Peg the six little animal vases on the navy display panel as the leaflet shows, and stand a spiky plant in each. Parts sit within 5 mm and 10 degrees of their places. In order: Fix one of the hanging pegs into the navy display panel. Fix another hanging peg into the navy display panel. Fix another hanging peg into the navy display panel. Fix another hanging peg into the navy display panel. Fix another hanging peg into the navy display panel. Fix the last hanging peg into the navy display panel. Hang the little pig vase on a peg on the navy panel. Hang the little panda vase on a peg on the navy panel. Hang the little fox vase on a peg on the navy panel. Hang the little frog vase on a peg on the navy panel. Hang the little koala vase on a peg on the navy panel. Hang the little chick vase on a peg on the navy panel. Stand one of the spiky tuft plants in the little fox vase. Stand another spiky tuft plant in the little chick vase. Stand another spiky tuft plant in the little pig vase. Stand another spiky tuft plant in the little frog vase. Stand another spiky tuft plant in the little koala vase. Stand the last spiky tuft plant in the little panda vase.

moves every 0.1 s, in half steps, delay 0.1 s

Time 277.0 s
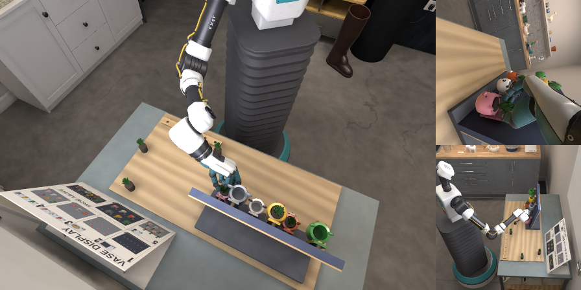C560 R503693325505583445599490495020t515526625i524559625m506563625r490543556l478542551e474665428

Rt500497500i500503500m500503500
R502498501t500494500i500505500m500505500
Rt501488500i500519500m500513500r500500503l500498504
Rt501492500i500516500r500499504l500499503
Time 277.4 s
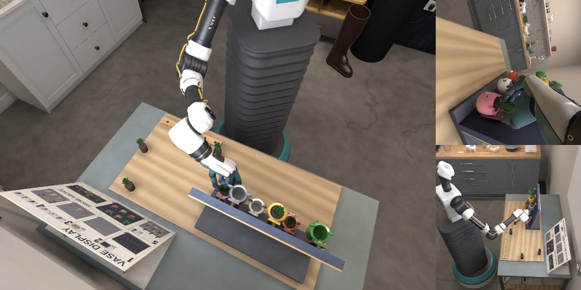C560 R503694325505583445599491495030t514521625i524564626m506568625r490543556l478542551e474665429

Rt500496500r500498507l501498506
Rr500499504l501500503
Rt500501500r500501503l500500503
R503494503r500500502l500500502
